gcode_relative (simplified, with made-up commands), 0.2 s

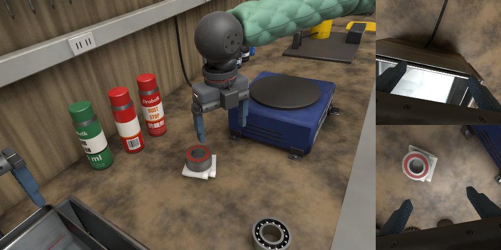R 770 -119 148, 0 0 -100, -50 -87 0, 99. L 864 302 234, 0 0 -100, 0 -100 0, 110. Camera 532 288 499, 52 -63 -58, -81 -57 -11

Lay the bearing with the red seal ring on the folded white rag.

M2
